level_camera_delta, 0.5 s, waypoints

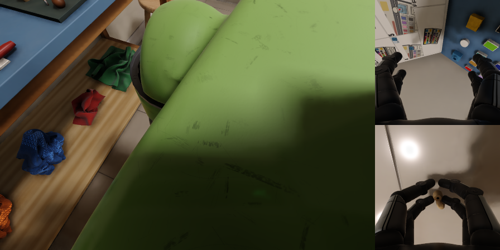R 31 893 506, 0 100 0, -95 0 32, 4, tips 18 -11 144, 18 9 144, -18 15 145, -18 -14 145. L -647 32 -113, -70 66 -29, 72 64 -28, 125, tips 18 70 147, 18 -70 146, -18 -70 147, -18 70 147. Base. Head -77 66. Camera 931, 0 91 41, 100 0 0

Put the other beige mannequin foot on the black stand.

R500481500500500500499t500500500i500500500m500495498r500505498 L500500500500500500499i500500500m500500500 B500500500 E501500
